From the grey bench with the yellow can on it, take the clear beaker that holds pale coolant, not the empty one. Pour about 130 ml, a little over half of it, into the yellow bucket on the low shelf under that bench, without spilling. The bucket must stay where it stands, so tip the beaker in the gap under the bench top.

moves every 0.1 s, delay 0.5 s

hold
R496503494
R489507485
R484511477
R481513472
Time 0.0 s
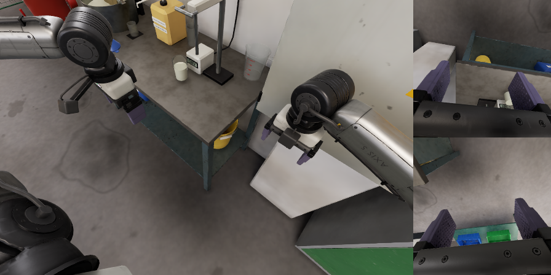C558 R551605309500600500574500433094e591567238 L449592329500600500426500567094e370542310

R481513472
R482511475
R488507484
R495503493
hold
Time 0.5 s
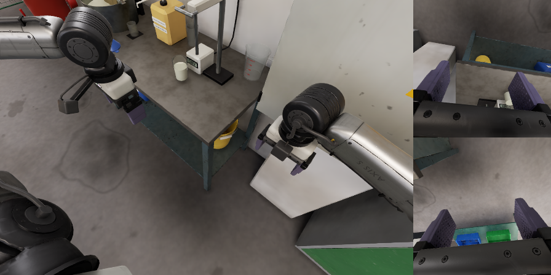C558 R545609301500600500574500433094e593569236 L449592329500600500426500567094e370542310

hold
hold
hold
L500501503501502500500
L500504508503504500500
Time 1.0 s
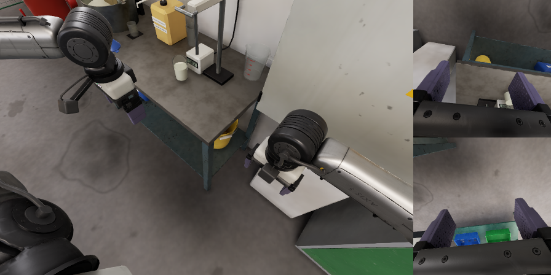C558 R539613292500600500574500433094e596572233 L449592329500600500426500567094e370542310

L501506512504506500500
L501508516506509501500
L501510521508511501500e503514508
L501512525509513502500e501518509
L500514529510516503500e502519509
L500516533512517504500e503520509
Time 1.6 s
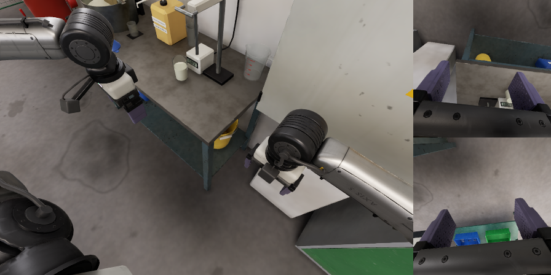C558 R539613292500600500574500433094e596572233 L449593332500600504430498571094e370543311

L500518534513518505500e504522509
L499519536514520508500e503526509
L497520537515521510500e504527508
L496520538515521512500e504529507
L495521537515521514500e503531507
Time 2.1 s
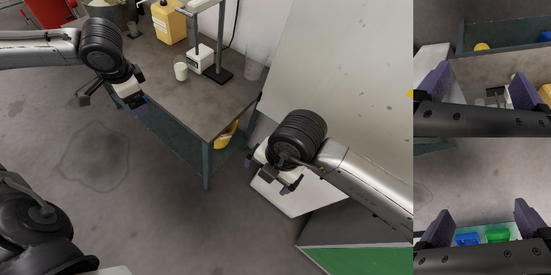C558 R539613292500600500574500433094e596572233 L450600347499598521452481585094e371553316

L494522535515520517500
L493522533516520519500
L491522530515519521500e503530500
L490521527514518523500e503535498
L489522523512516525500e504535497
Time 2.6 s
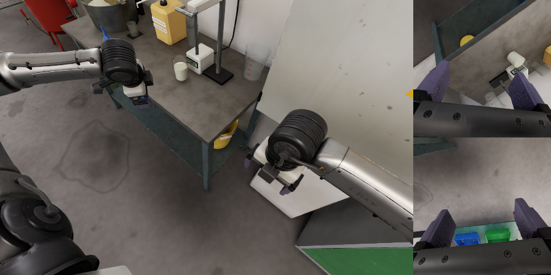C558 R539613292500600500574500433094e596572233 L448611367494588548494452587094e373568320

L489520520512514526500e504532496
L489519516511513527500e503531494
L490518512509512527500e502530492
L490517508508510526500e503529491
L491516505507509526500e503527490
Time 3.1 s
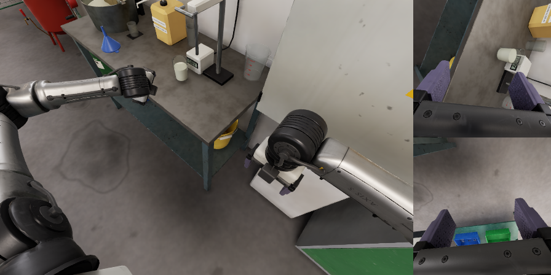C558 R539613292500600500574500433094e596572233 L443623383483567572545440566094e375586320

L492514503506507524500e502524490
L493512501505505522500e502521491
L494511499505504520500e501518491
L495509498504504517500e501515492
L496508498503503515500e501513493
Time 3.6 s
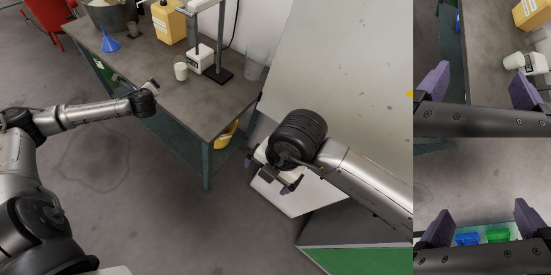C558 R539613292500600500574500433094e596572233 L437633389472542586582464544094e377602316

L497506498502502512500e502510494
L499504499501501508500e501506496
L499502500e501504498
L499500500500500501500
hold
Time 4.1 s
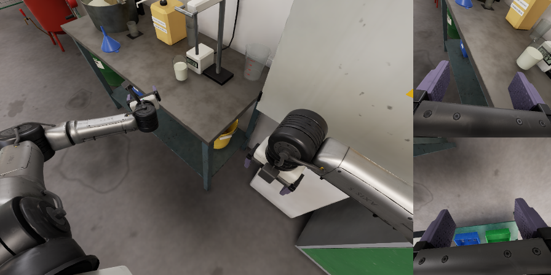C558 R539613292500600500574500433094e596572233 L434638389468524591593493535094e377611311

L500500500
hold
hold
B500507493
B500521479
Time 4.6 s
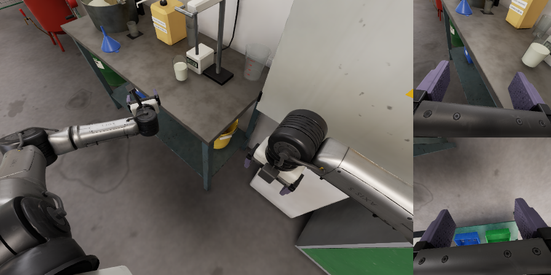C558 R539613292500600500574500433094e596572233 L434640389467521592594500534094e378613310

B500536464
B499547453
B497555445
B494557442
B492553445
B492545452
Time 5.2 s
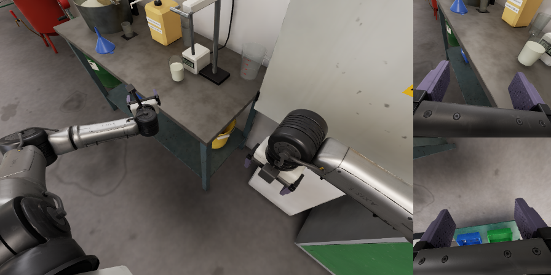C558 R539613292500600500574500433094e596572234 L434640388467521592594500534094e377613308

B493534464
B495520478
B498507492
hold
hold
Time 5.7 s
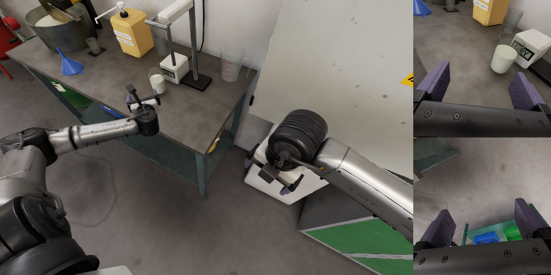C558 R539613292500600500574500433094e596572233 L433639389466521592594500534094e378613310

hold
hold
hold
hold
hold
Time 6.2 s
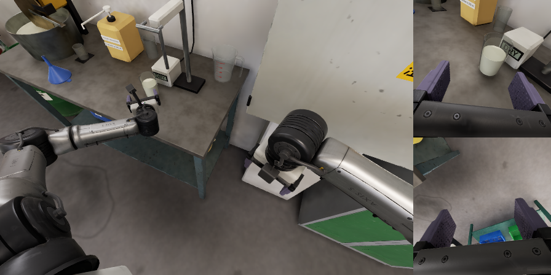C558 R539613292500600500574500433094e596572233 L434640389467521592594500534094e377613310

hold
R500502500
R500504500e500504500 Le499501501
R500505500e501505499 L500499500
R500506500e500506500 Le498503502
R500507500e500508500
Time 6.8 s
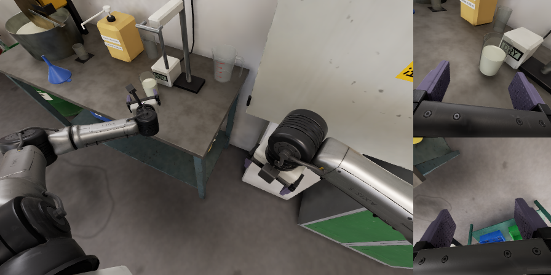C558 R539613292500600500574500433094e596572233 L434640389467521592594500534094e378613310

R500509500e500510500 Le498504502
R500510500e500510500 Le498504502
R500512500e500512500 Le498505503
R500513500e500513500 Le498505503
R500514500e500515500 Le498506503
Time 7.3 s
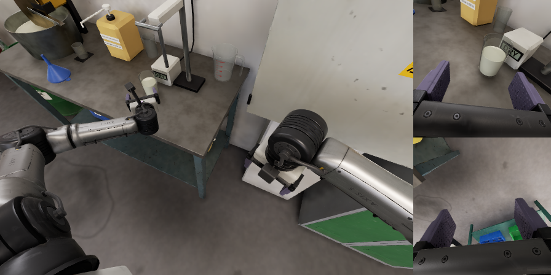C558 R539613292500600500574500433094e596572233 L434637389467521592594500534094e377611311

R500515500e500516500 Le498506503
R500517500e500517500 Le498507504
R500518501e500518500 Le497507504
R500519500e500518500 Le498507504
R500519500e500519500 L500499501e498507504
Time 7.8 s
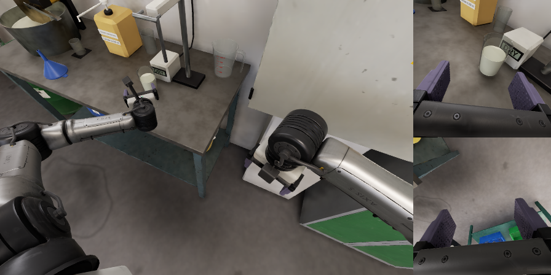C558 R539613292500600500574500433094e596573233 L434630389467521592594500534094e376608312

R500520500e500520500 Le498507504
R500521500e500521500 Le498507504
R500522500e500521500 Le498507504
R500522500e500522500 Le498507504
R500522500e500522500 Le498507504
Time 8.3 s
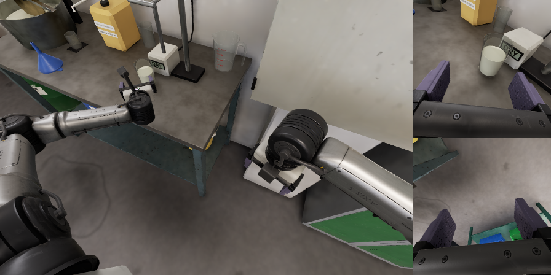C558 R539613292500600500574500433094e596573233 L434621389467521592594500534094e374602314

R500522500e500522500 Le498507503
R500523500e500522500 Le499507503
R500523500e500522500 Le499507503
R500523500e500522500 Le499509502
R500520500e500519500 Le499509502
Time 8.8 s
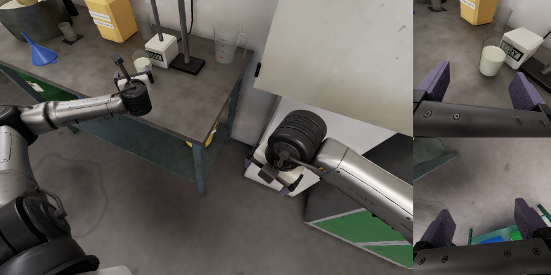C558 R539613292500600500574500433094e596573233 L434609389467521592594500534094e373594316

R500520500e500520500 Le499510502
R500521500e500522500 Le500512502
R500522500e500522500 Le500513502
R500521500e500521500 Le500514502
R500521500e500521500 Le500515502
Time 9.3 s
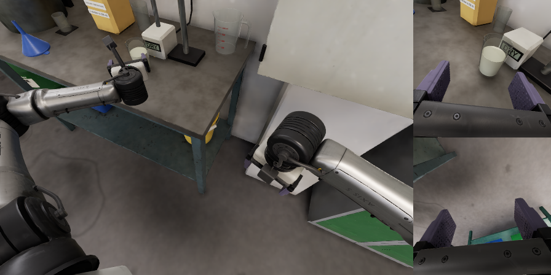C558 R539615292500600500574500433094e596573233 L434599389467521592594500534094e373587317

R500520500e500521500 Le501514502
R500519500e500520500 Le501512502
R500518500e500519500 L500500500e501511502
R500517500e500519500 Le501510502
R500516500e500518500 L500500500e501508502
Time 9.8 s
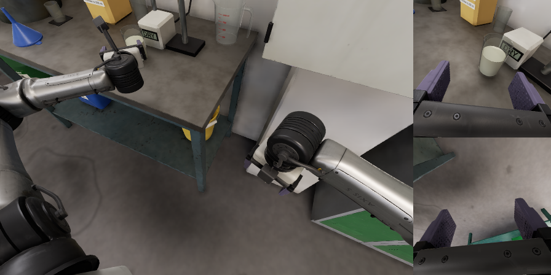C558 R539614292500600500574500433094e596574233 L434585389467521592594500534094e372582318

R500515500e500516500 Le500506501
R500514500e500514500 Le500505501
R500513500e500512500
R500512500e500512500 Le501504501
R500509500e500509500
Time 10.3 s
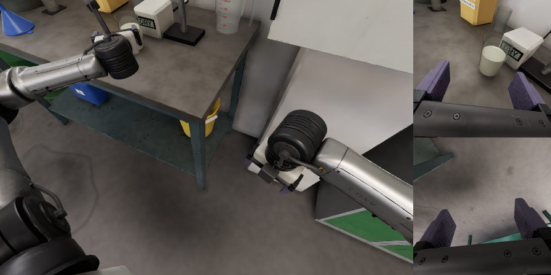C558 R539613292500600500574500433094e596573233 L434574389467521592594500534094e373577319

R500509500e500508500 Le500504500
R500507500e500507500 L500501500
R500506500
R500504500
R500503500e500503500 Le500501500
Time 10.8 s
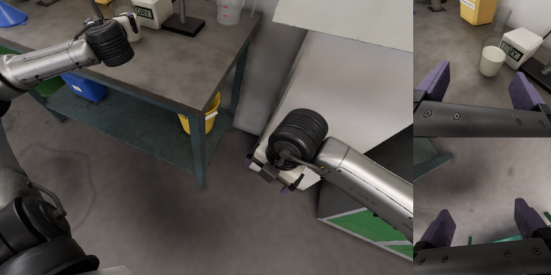C558 R539612292500600500574500433094e596572233 L434567389467521592594500534094e373572320

hold
hold
hold
hold
L499504506500501500500
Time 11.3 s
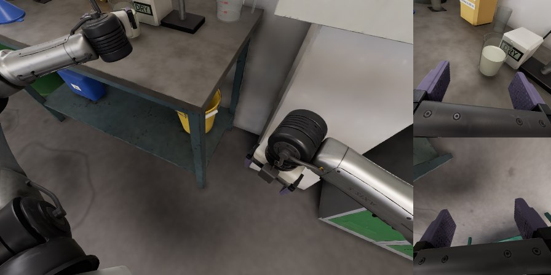C558 R539613292500600500574500433094e596572233 L434565389467521592594500534094e373570320

L498508513500502500500
L498512519500505500500
L499514523500509500500
L499514523500512500500
L499513521500514500500
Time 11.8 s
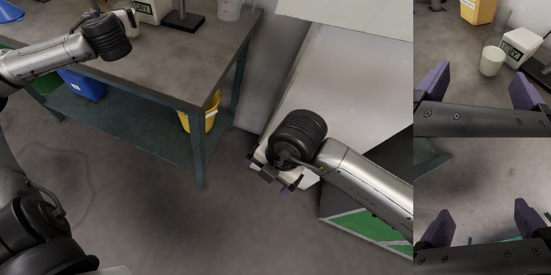C558 R539613292500600500574500433094e596572233 L433565390467521592594500534094e373571320

L500512521501515500500
L500511522501514500500
L499511526500511500500
L500510529500507500500
L501508528
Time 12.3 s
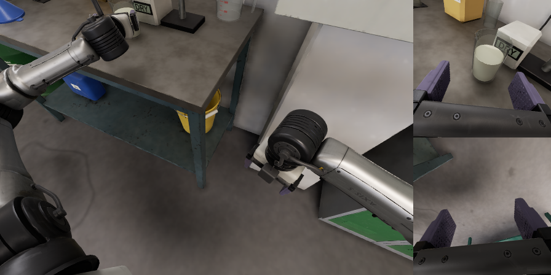C558 R539613292500600500574500433094e596572233 L433572401484522596599500516094e373586318

L501506525
L500504519e504481508
L499501512e504493505
L500500505e502498502
L500500501e501499501
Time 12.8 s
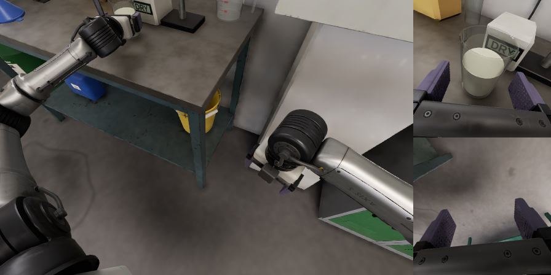C558 R539613292500600500574500433094e596572233 L433577414501521598600500499094e373589317

hold
hold
hold
hold
hold
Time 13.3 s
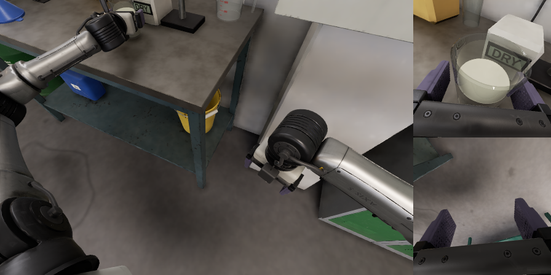C558 R539613292500600500574500433094e596572233 L433578422501521598600500499094e374581320

hold
hold
L500500500500500500471
hold
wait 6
L499497499500500500492
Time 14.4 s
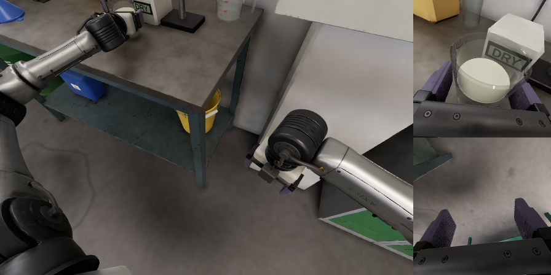C558 R539613292500600500574500433094e596572233 L433578422500521598600500500077e374581320

L498492498
L496487496
L493487494500499500500
L493491495500498500500
L496495497
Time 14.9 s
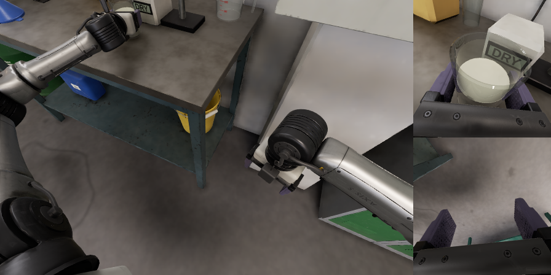C558 R539613292500600500574500433094e596572233 L432578421500521598600500500072e374581320

hold
L500499501501500500500
hold
hold
hold
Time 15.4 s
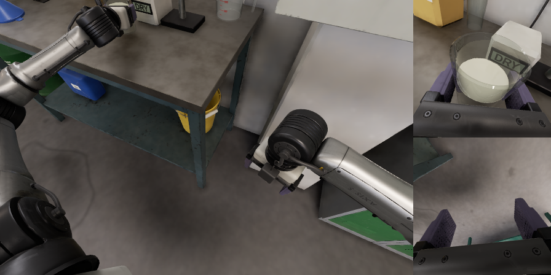C558 R539613292500600500574500433094e596572234 L430573419499521598600500501072e373583319

L495496495500499500500
L489493490500498500500
L481492482500496500500
R500500500 L473491476500494500500
L467491471500493500500
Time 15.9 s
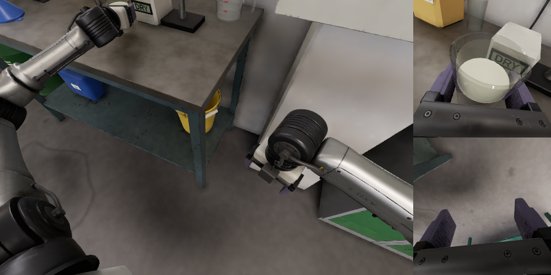C558 R539613292500600500574500433094e596572233 L430573419499521598600500501072e373584319

L464492469500492500500
L464494468501492500500
L464495468501492500500
L463496467500492500500
L463497467500492500500
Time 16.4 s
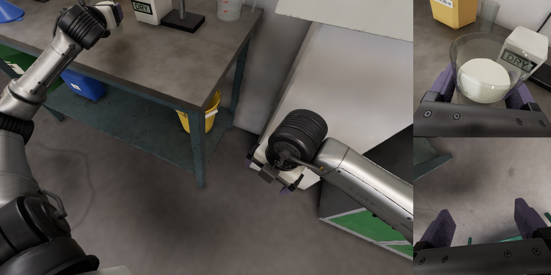C558 R539613292500600500574500433094e596572233 L418569408491521597600500509072e372599313

L464498468500492500500
L464498468500492500500
L465502467500492500500
L466507467500492500500
L470514470500493500500e503525473
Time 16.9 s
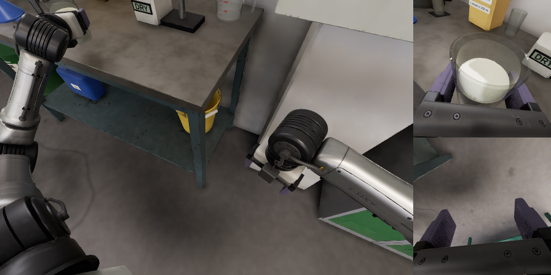C558 R539613292500600500574500433094e596572233 L398567390477521595597500524072e370613301

L476521473501495500500e506527470
L484531478501496500500e509529465
L491539483e512530462
L499546489e516530461
L504549493e518528462
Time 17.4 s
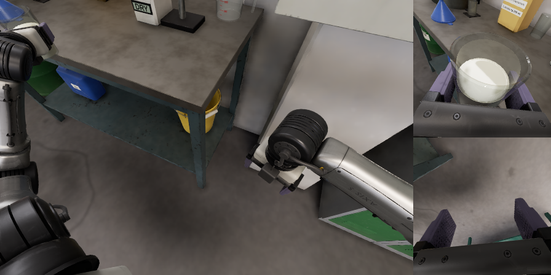C558 R539613292500600500574500433094e596572233 L379570372464521591593500537072e370625288

L508549496500502500500e521525465
L511550498499503500500e523523467
L514549500499503500500e523520471
L517548502500503500500e523518474
L519547503500504500500e524516477
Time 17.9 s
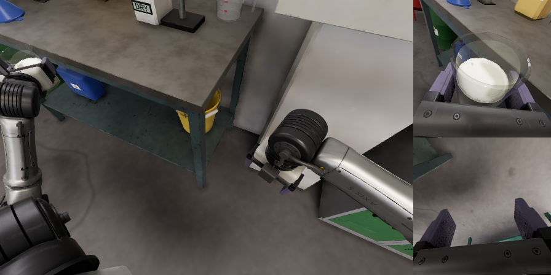C558 R539613292500600500574500433094e596572234 L375592364460520589591500541072e377641267

L520545504500505500500e524514481
L522544505500505499500
L524542506500505499500
L526539507499506497500
L528536507498507495500e516507496
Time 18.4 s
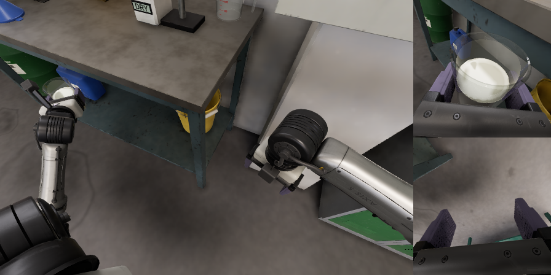C558 R539613292500600500574500433094e596572233 L383617364465521591593500536072e388650254

L530532508497507493500
L531529510496507492500
L532525512496507491500
L533522513496507491500
L535518515496507491500e508503515
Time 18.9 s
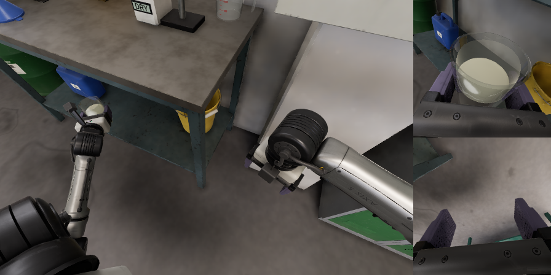C558 R539613292500600500574500433094e596572233 L397642367477523594597496525072e402657246

L537514517495507491500e510503519
L538512519495507492500e510502523
L539510521496506493500
L539508523496506494500
L539506524496505494500e515501530
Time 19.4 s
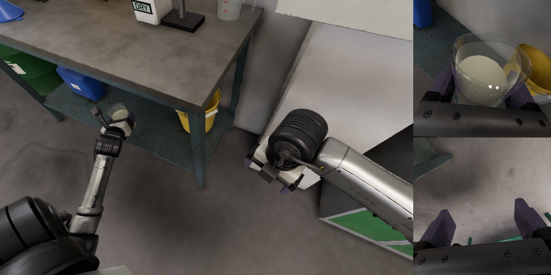C558 R539613292500600500574500433094e596572234 L416656374494533594597481513072e406659251

L539504526496505494500e520500531
L540503527496505495500e522498532
L541501528497504496500e523496533
L541500528498504497500e524495533
L540500529498504497500e525493533
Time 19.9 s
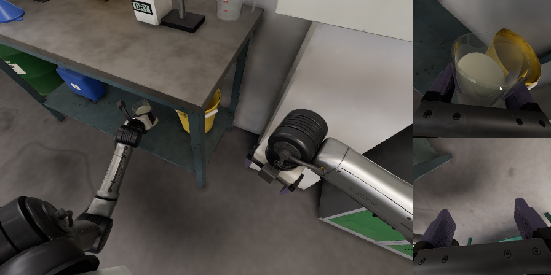C558 R539613292500600500574500433094e596572233 L437661386509540591595469504072e413660266

L540500530498504497500e527491533
L540498531498503498500e528488533
L540498531499503498500e529486533
L539497531499503499500e529484532
L537497530499503499500e529481531
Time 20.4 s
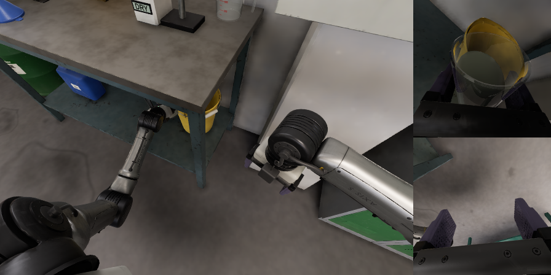C558 R539613292500600500574500433094e596572233 L459663401520544587593462498072e426658284

L531497526
L526498521500501500500
L519498515500501500500
L512498511
L506499506
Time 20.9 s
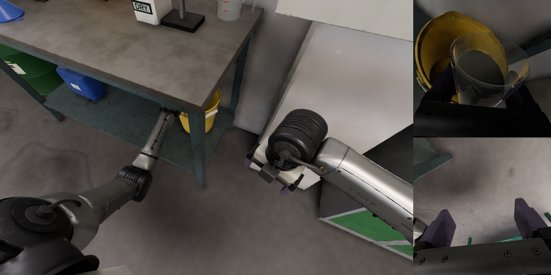C558 R539613292500600500574500433094e596572233 L481662418526546585591459494072e442649302

hold
hold
hold
hold
L500500500499500499500
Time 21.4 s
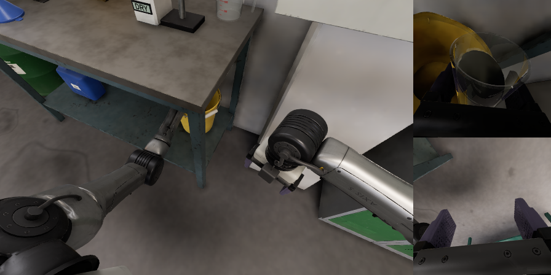C558 R539613292500600500574500433094e596572233 L490662426527546584591459493072e449643310

L500503500495500494500
L500507500490500489500
L500510500487501487500
L501511500488501487500e500494507
L501509500489500489500
